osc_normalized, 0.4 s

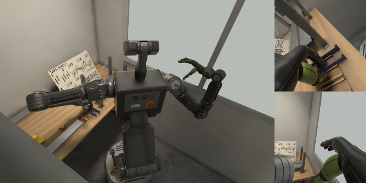R 118 -318 1246, 41 65 -64, 81 7 58, 96, tips 15 -12 123, 21 106 124, 4 106 125, -13 107 122, -28 104 102. L 230 327 826, 1 0 -100, -71 71 -1, 15, tips 15 -32 124, 24 -62 126, 6 -62 126, -10 -40 66, -21 -39 60. Base. Camera -661 221 1863, 69 -22 -69, -23 -97 8

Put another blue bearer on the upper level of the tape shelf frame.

[0.000, 0.000, 0.000, 0.000, 0.000, 0.000, -1.00, 0.000, 0.000, 0.000, 0.000, 0.000, 0.000, 0.000, 0.000, 0.000, 0.000, 0.000, 0.000, 0.000, 0.000, 0.000, 0.002, -0.003, -0.064, 0.000, 0.000, 0.000, 0.69, 0.000, 0.000, 0.000, 0.000, 0.000, 0.000, 0.000, 0.000, 0.000, 0.000, 0.000, 0.000, 0.000, 0.000, 0.000, 0.000, 0.000, 0.000]
